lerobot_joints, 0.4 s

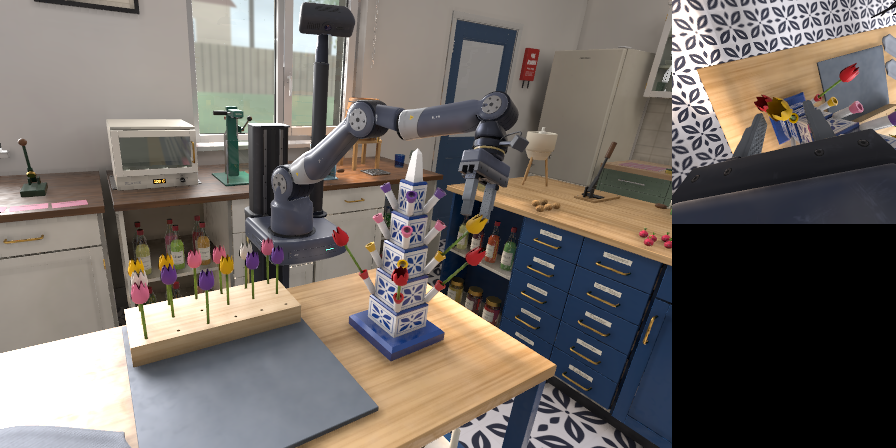R joints -19 56 21 -26 95 12, 705 124 313, 26 -38 -89, 0 -92 39, 52. Torso joints 584. Base. Camera 1230 -529 553, -81 49 -34, 50 86 5
{"j1.pos": -19.5, "j2.pos": 56.3, "j3.pos": 20.5, "j4.pos": -26.3, "j5.pos": 94.6, "j6.pos": 12.2, "grip.pos": 47, "t1.pos": 583.6, "forward.pos": 0.0, "left.pos": 0.0, "turn_left.pos": 0.0}

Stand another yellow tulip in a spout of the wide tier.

{"j1.pos": -20.7, "j2.pos": 45.1, "j3.pos": 31.8, "j4.pos": -24.8, "j5.pos": 92.9, "j6.pos": 12.6, "grip.pos": 47, "t1.pos": 583.6, "forward.pos": 0.1, "left.pos": -0.1, "turn_left.pos": 0.0}
